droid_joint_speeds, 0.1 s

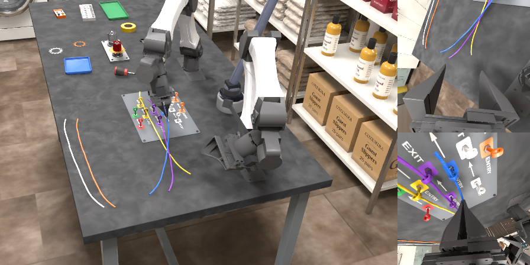R joints 56 29 86 53 72 -22, 254 57 43, -15 34 -93, -97 13 21, 2. L joints -77 -19 137 75 51 22, 199 367 113, 58 -31 -75, -81 -32 -49, 75. Camera 593 1332 940, -27 -76 -59, -95 30 6

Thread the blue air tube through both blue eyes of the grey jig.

[-0.08, -0.19, 0.28, -0.05, -0.01, -0.09, 1.00, 0.00, 0.00, 0.00, 0.00, 0.00, 0.00, 0.00]
